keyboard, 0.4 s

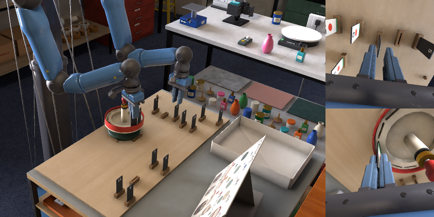R -67 921 1378, 8 99 7, -62 0 79, 6. L 120 945 1546, -6 100 -8, -81 0 59, 18. Base. Camera 1066, 3 54 84, 100 -6 0

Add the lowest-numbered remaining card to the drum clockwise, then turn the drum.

R> f9 x6
